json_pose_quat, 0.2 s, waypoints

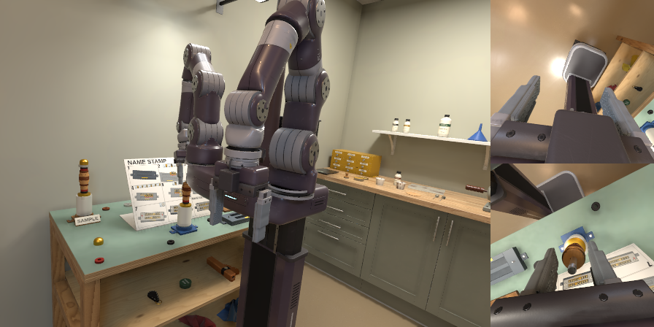R 28 -333 1073, 8 29 -95, 96 -26 0, 46. L 274 232 1147, -1 0 -100, 20 -98 0, 94. Base. Camera 627 600 1363, -69 -70 -18, -72 68 10
{"right": {"position": [0.028, -0.333, 1.073], "rotation": [0.092, -0.786, -0.600, -0.118], "gripper": 0.046}, "left": {"position": [0.274, 0.232, 1.147], "rotation": [0.001, -0.995, -0.099, 0.005], "gripper": 0.094}, "base": [0.000, 0.000, 0.000]}

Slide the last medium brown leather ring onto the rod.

{"right": {"position": [0.028, -0.335, 1.080]}, "left": {"rotation": [0.002, -0.995, -0.099, 0.006]}}
